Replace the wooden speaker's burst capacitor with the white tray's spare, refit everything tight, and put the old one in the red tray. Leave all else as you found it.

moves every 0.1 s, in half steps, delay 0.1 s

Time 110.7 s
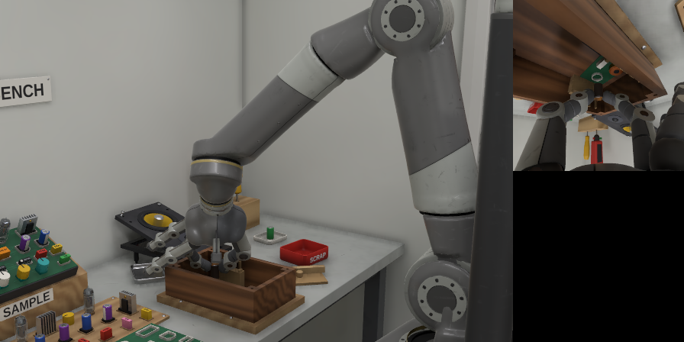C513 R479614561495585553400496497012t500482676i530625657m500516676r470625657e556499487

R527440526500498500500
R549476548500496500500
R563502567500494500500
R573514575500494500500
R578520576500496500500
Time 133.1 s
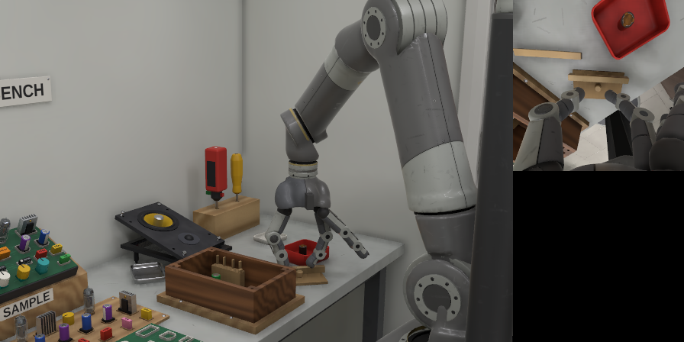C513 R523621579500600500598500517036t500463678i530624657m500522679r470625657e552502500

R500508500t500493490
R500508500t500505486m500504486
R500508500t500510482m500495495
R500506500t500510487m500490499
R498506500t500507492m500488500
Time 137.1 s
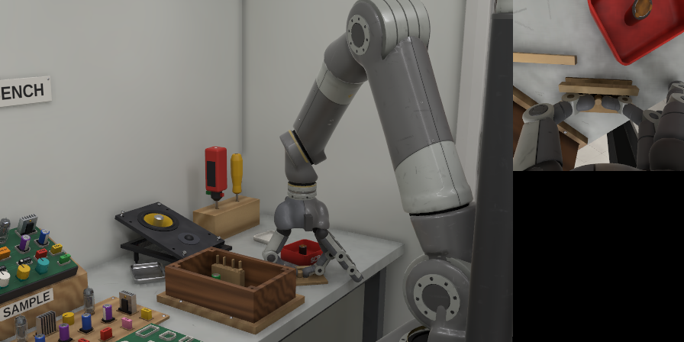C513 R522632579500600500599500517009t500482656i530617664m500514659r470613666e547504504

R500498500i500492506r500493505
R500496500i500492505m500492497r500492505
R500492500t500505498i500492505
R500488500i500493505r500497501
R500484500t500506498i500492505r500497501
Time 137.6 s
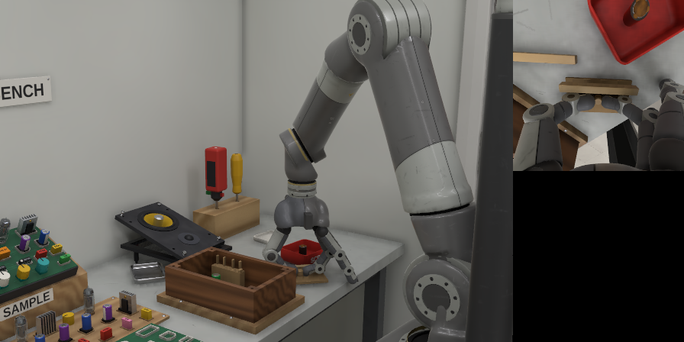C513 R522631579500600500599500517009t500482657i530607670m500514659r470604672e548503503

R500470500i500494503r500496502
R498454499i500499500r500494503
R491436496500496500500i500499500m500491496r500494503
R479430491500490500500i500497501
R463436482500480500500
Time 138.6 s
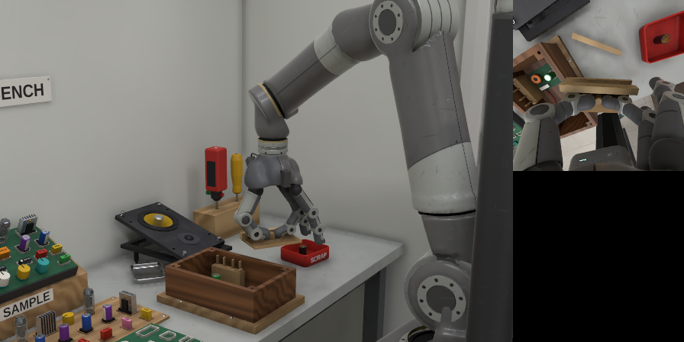C513 R503608570500600500588500548009t500483657i530595676m500515660r470594677e553500494

R428488466500464502500
R428488466498464500500
R426490466498464500500
R430498465500466500500
R442520471500472502500
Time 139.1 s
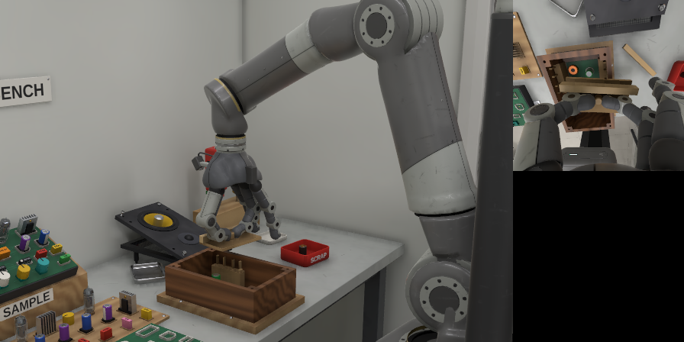C513 R483605561501600500566499575009t500483657i530595676m500515660r470594677e547502494

R458540479500480502500
R479538491500488500500
R493522498
R500510500
R500506500
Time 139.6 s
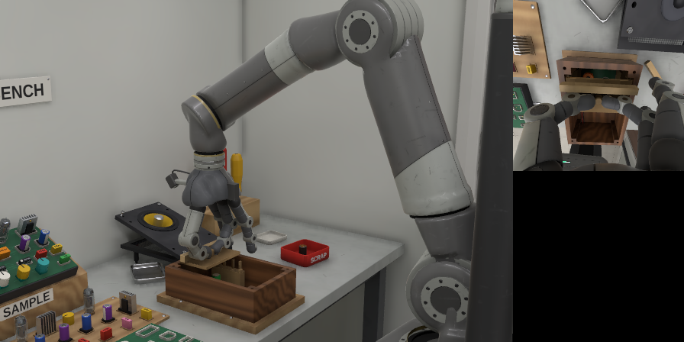C513 R477613558501600500558499582009t500483657i530595676m500515660r470594677e543503496

hold
hold
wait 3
R504506499
R505510497
R503512497
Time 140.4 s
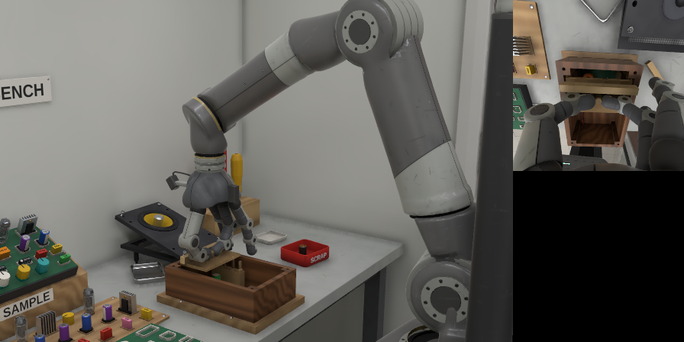C513 R477614558500600500558499581009t500483657i530595676m500515660r470594677e543503496

R500510500
R500506502
hold
R502504500
R500508500
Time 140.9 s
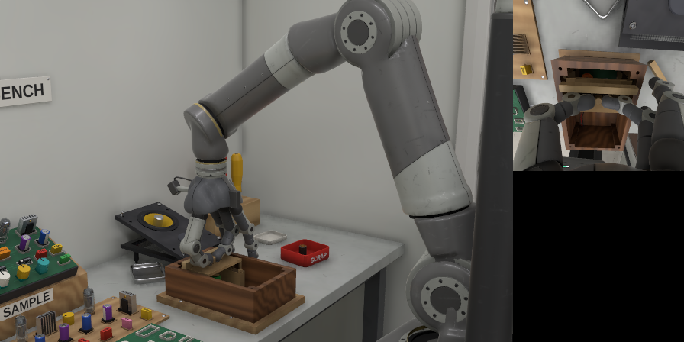C513 R478616558500600500558499581009t500483657i530595676m500515660r470594677e542503496

R500510500
R500510500
R496508501
R495504503
R497504503
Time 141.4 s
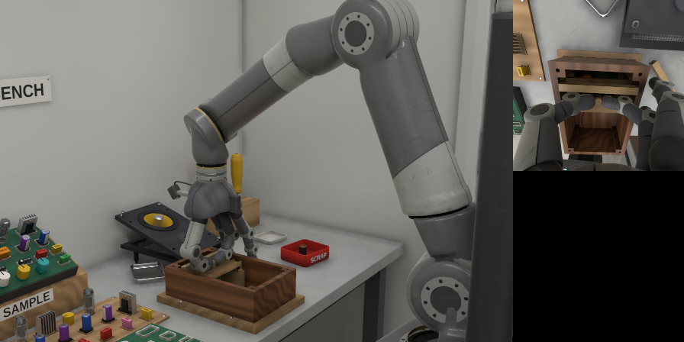C513 R477618558500600500558499581009t500483657i530595676m500514660r470594677e541504497

R500506502
R500508500
R500508500
R500508500
R502506500
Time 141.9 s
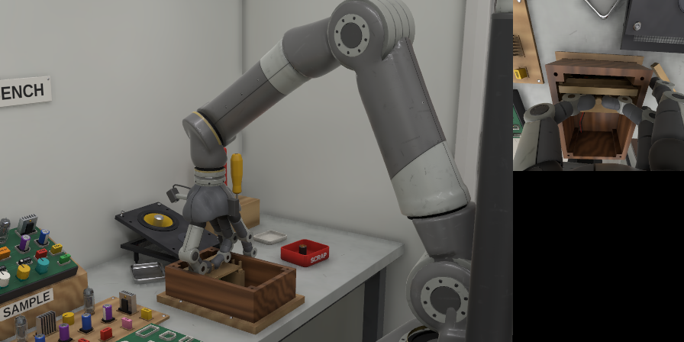C513 R477620558500600500558499581009t500483657i530595676m500514660r470594677e540504498

hold
hold
R500500500
hold
Rt500504498m500493496
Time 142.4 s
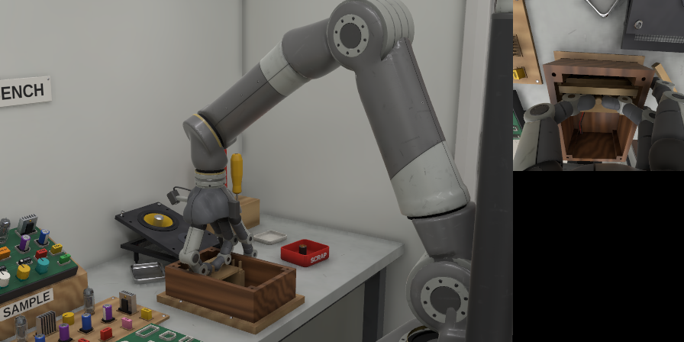C513 R477621558500600500558499581009t500483657i530595676m500514660r470594677e540504498

Rt500501500m500497499
Rt500499500m500501500
Rt500498500m500502500
Rt500498500m500502500
hold
R500496500
R500478500t500499500
R500458502
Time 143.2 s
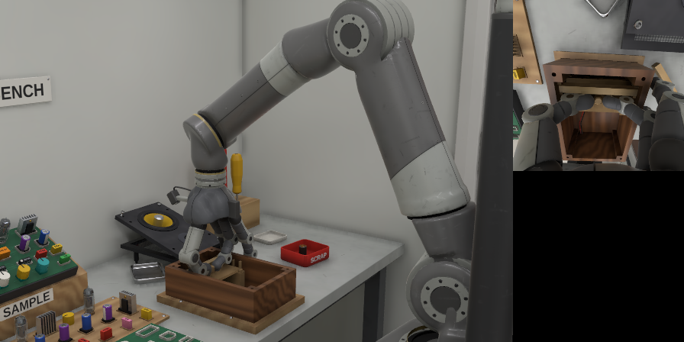C513 R477620558500600500558500581014t500481658i530595676m500517660r470594677e540504497

R509444510500494500500i500514493m500501500r500515492
R518446522502484500500i500520489r500520489
R536470549505468497500i500522486r500522486
R552496572507454496500i500516489r500517488
R559510583507446496500i500512491r500512491
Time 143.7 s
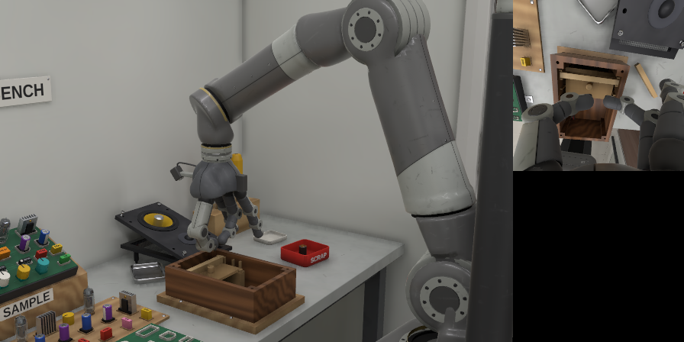C513 R481609564501600503547497588015t500480657i530612667m500518660r470612667e545503496

R563514582509446496500r500508494
R563516582510446498500i500504497
R560522578510448500500r500501499
R548540563508458500500
R533556542506472501500
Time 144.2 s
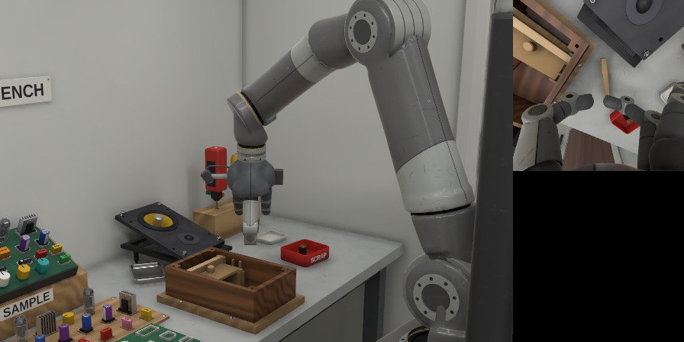C513 R500614588499599512494488599015t500480657i530623658m500518660r470624658e547504505

R515548521504486499500i500502498r500502498
R504524507
R500510500502500501500
hold
R500502500i500503497
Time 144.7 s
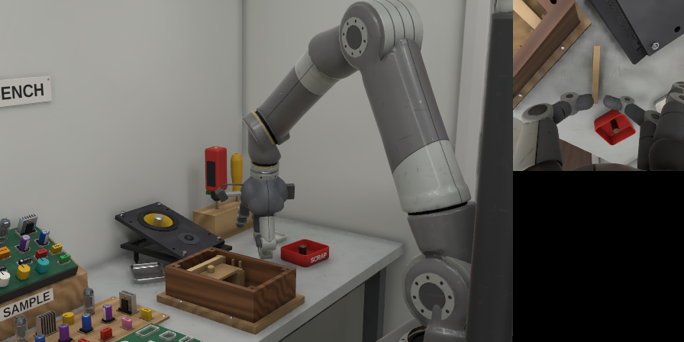C513 R502623592498599514484486598015t500480657i530623659m500518660r470622659e546505508

hold
hold
hold
hold
R500516500
R500532502
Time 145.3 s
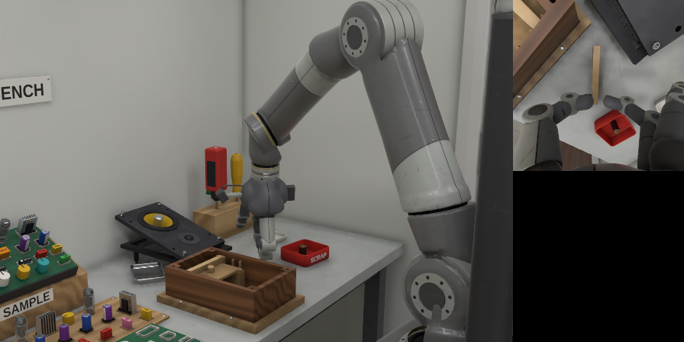C513 R502623592497599514484486598015t500480657i530622659m500518660r470622659e545506508

R500538502500498498500
R500534502
R500526500
R500518500
R500510498
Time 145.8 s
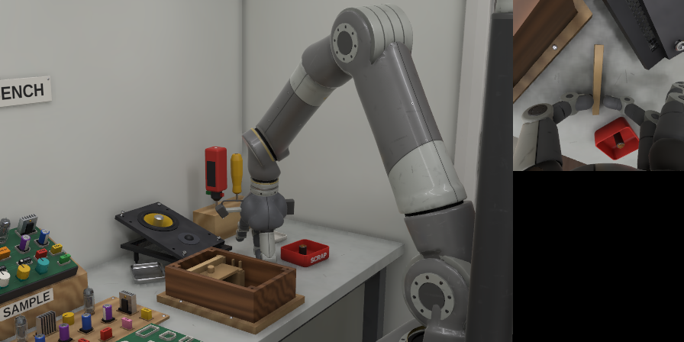C513 R502632593498599514483486598015t500480657i530622659m500518660r470622659e542508512

hold
R500500500
hold
Rt500503501i500502498m500496500
Rt500504501m500495500
Rm500495500
Rt500499500m500499500
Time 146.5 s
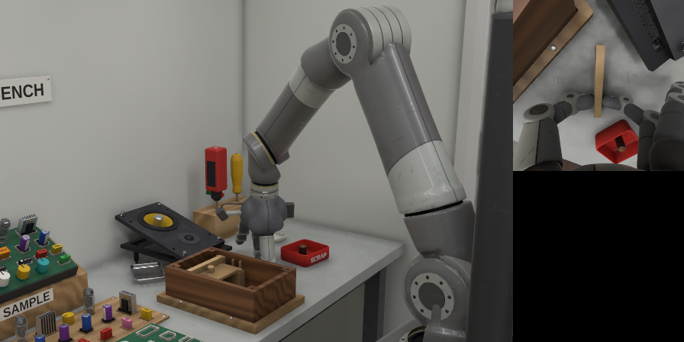C513 R502633593498599514483486598011t500482658i530622660m500516660r470622659e542508512

Rt500500499i500502498m500497498r500502498
Rt500502498i500498501m500494496r500498502
Rt500503498i500494505r500493506
Rt500504498i500492506r500491507
Ri500494504m500495498r500491507
